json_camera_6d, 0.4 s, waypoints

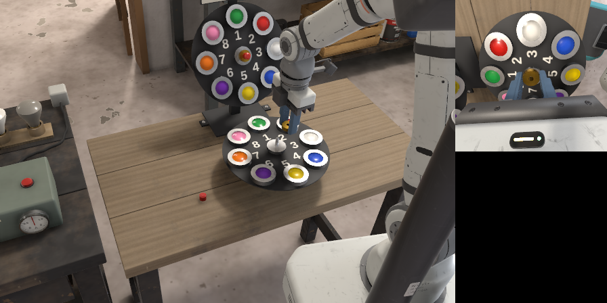R 147 -65 1102, -2 73 69, 45 62 -65, 29. Camera 847, 2 -73 -68
{"arm": {"position": [0.147, -0.065, 1.102], "rotation": [0.895, -0.293, 0.338, 0.446, 0.620, -0.645], "gripper": 0.029}}

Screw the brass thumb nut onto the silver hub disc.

{"arm": {"position": [0.123, -0.049, 1.098], "rotation": [0.857, -0.340, 0.388, 0.515, 0.594, -0.618], "gripper": 0.021}}
